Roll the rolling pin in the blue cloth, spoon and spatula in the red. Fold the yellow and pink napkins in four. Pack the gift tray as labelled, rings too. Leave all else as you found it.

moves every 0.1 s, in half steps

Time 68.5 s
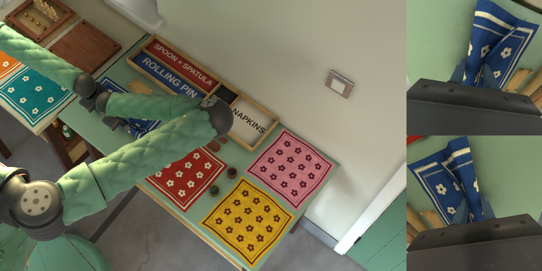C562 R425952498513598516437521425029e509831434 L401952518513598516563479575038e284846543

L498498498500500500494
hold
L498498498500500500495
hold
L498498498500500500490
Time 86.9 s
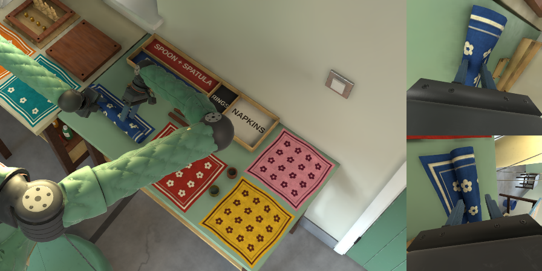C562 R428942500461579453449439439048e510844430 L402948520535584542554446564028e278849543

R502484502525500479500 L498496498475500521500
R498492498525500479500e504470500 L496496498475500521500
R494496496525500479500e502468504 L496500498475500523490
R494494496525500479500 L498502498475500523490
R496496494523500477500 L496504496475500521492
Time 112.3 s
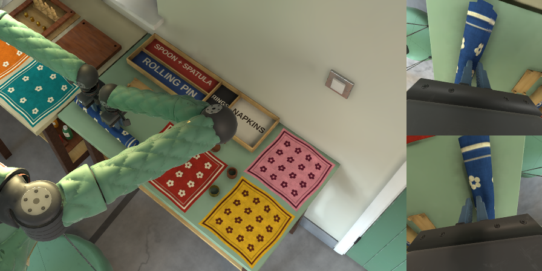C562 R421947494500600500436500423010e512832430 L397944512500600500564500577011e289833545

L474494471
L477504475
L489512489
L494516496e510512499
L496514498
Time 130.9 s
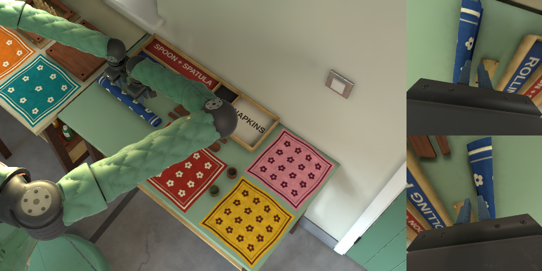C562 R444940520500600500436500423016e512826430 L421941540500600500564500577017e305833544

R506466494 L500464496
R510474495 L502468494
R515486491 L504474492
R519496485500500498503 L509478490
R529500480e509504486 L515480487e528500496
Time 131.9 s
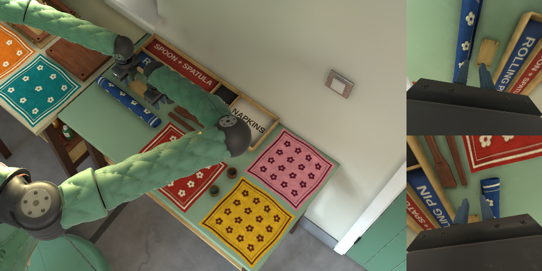C562 R463936510500600500436500423025e521822413 L431929532500600501564500577024e314826543

R567500456e521502449 L538482472
R569500456 L540482470500500500503
R567500456 L540482470
R562502457500500500504 L536486470
R556500461e512504461 L531488474
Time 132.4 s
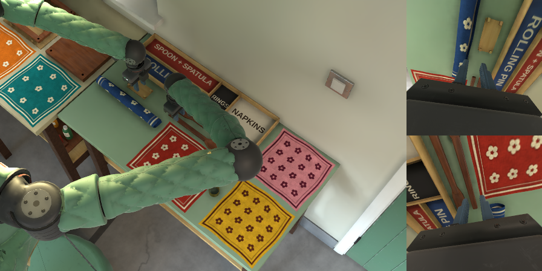C562 R481937498500600500436500423025e527823395 L442925525500600501564500577027e324826540

R552498465498500500505e508504468 L531488476
R546498468e508504472 L527488479
R537500474e505506480 L521490483500500500503
R523498481 L513492489
R515498487500500498500 L506494492
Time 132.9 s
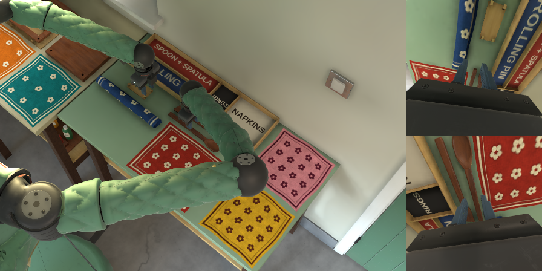C562 R493938490500600500436500423030e529822385 L450923520500600500564500577030e331825538

L502496494
hold
hold
R498496498
hold
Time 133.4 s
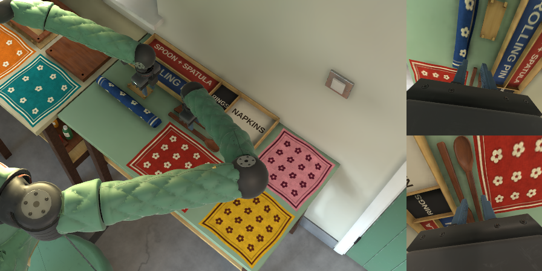C562 R494938490500600500436500423030e530822384 L450923519500600500564500577030e331826538

hold
hold
R498502500
R498508500
R498514498
R500520498
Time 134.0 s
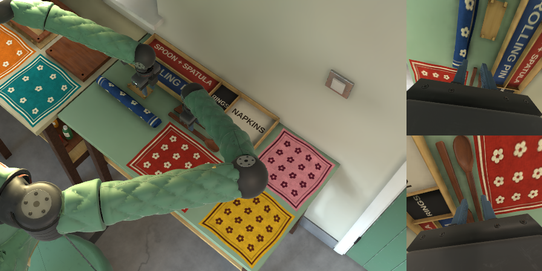C562 R494940490500600500436500423030e529823384 L450923519500600500564500577030e331826538

R500526498
R500528500
R500530498e495516526
R500530498
R500526500
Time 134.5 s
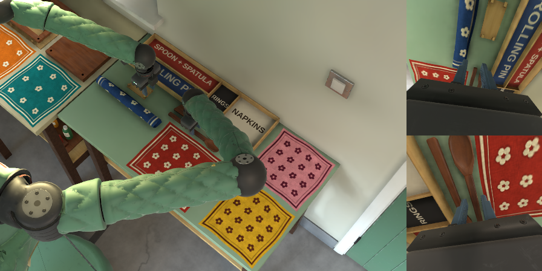C562 R495949490500600500436500423030e529826387 L450923519500600500564500577030e331826538

R500522498
R500516498
R498508498
R498502498
hold
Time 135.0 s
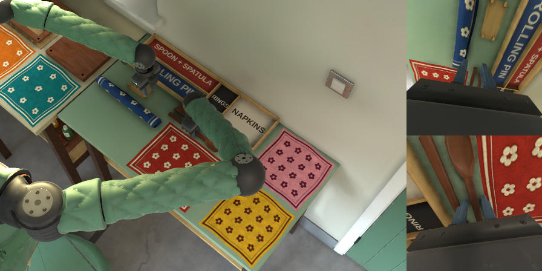C562 R496953490500600500436500423030e529829388 L450923519500600500564500577030e331826538

R498496500500500500483
hold
hold
hold
R496496498500500500491
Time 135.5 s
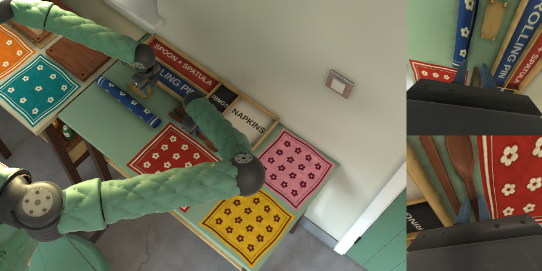C562 R496953490500600500436500423017e529829388 L450923519500600500564500577030e331826538

R496496498500500500491
R498496500500500500491
hold
hold
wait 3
R498492498
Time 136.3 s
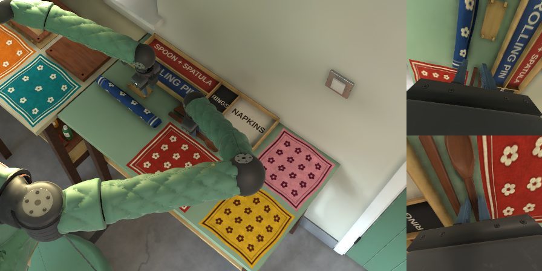C562 R496953490500600500436500423017e529829388 L450923519500600500564500577030e331826538

R498486498
R496478496
R496474496
R498476496
R498480494
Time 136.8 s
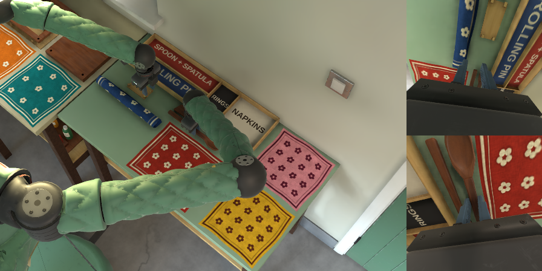C562 R495949489500600500436500423017e529827386 L450923519500600500564500577030e331826538

R495486488e500496502
R491490481e500500500
R488492471e500504494
R484494459e503500484
R481494449 L502496498500500498500
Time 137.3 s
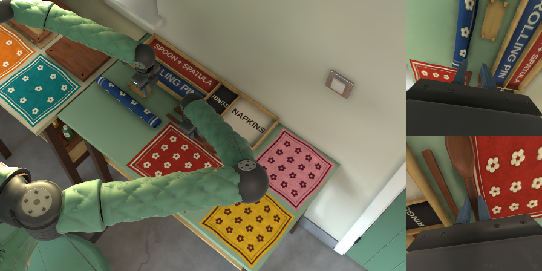C562 R493947483500600500436500423017e530825381 L450923519500600500564500577030e332825538

R477496445 L506500496502500498500
R475494441 L514498495502500498500
R475496439 L521500489502500498500
R475496439 L529502488502500496500e539512484
R475496443e503522454 L535502488504500496500
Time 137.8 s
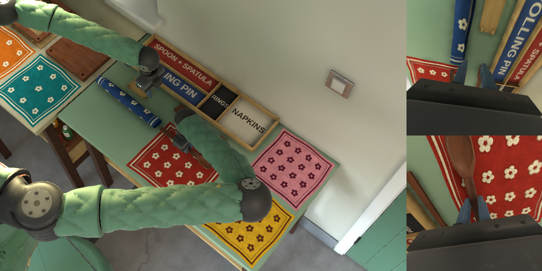C562 R488946467500600500436500423017e532826367 L456924517502600502564497577030e336826536

R479496451 L541504486504500496500
R480498457 L543506484
R482498465 L547502485502500496500
R482504467 L549506483504500496500e560516469
R482508469 L549506481504500496500
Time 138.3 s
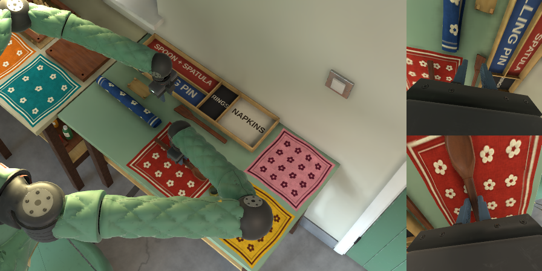C562 R483947456500600500436500423017e532829357 L469926513504600505564494576030e348829531

R484512471 L549504483504500496500
R487514477 L547504483504500496500
R491510487 L545502482504500496500
R492508494 L541504486504500496500
R494508496 L535504488e546516468
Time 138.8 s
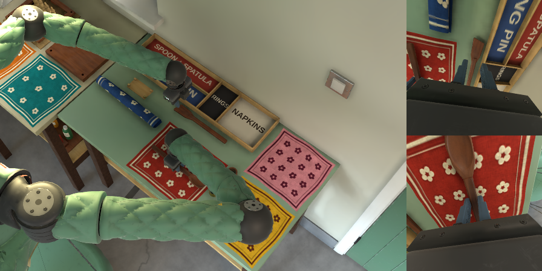C562 R480951451500600500436500423017e532831356 L482928509507599508564489576030e359832524

R496506498 L529502488502500496500
R498504498 L525498489504500496500
R498502498 L519498491
L510498495502500498500
R498498500
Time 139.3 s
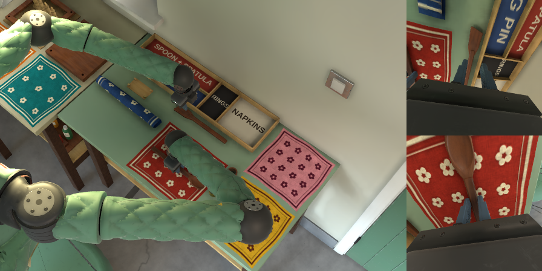C562 R480953450500600500436500423017e532832356 L489929507509599511564486576030e365832520

hold
hold
hold
R498498498502500500506 L500500498
R498498498500500500510 L502502496498500502500
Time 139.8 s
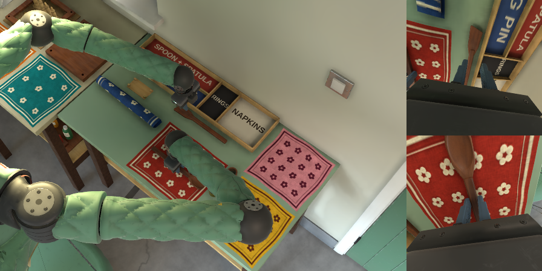C562 R480953450500600500436500423022e532832356 L489929507509599511564486576030e365833520

L504506494
R496496500 L506512492498500502497
R496490498 L509516490496500502500
R498484498 L511518489496500502500
R498476498 L513518491498500502500
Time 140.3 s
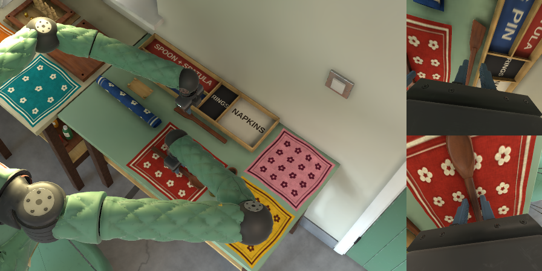C562 R480951450500600499436500423027e532831355 L492934505506600507564490576027e368837517

R498472496 L513520489498500502500
R498472494 L513522489496500504500
R500478494 L511522489e534530466
R500484492 L509522488498500502500
R497490486 L508518492498500502500
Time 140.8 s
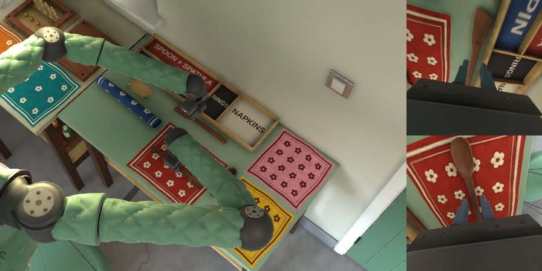C562 R481946448500600500436500423027e531830351 L496941502503600504564495576027e374843511

R495492480 L504516494498500502500
R495492474 L502512496498500502500
R494492466 L500510498
R492494462500500498497e500494472 L498510498
R492494460 L498508498
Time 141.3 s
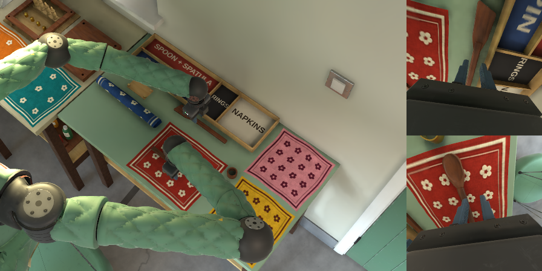C562 R480945440501600500436500423027e531829343 L497945501502600503564497577027e376847509

R492494458500500500500 L498508500
R490494455 L498508500
R492494456 L498508500
R490496457 L498506500
R492496462 L496506500
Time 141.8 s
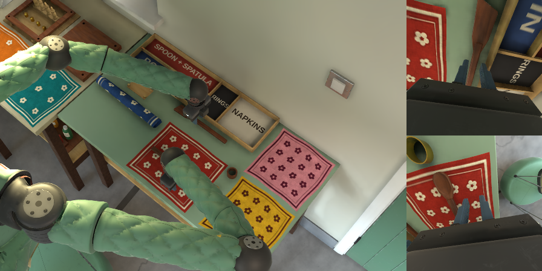C562 R478944429500600500436500423024e529829331 L497948502502600503564496577027e376849508

R492496467 L496506500
R493496474 L498504500
R495496480
R497496486 L498500498
hold
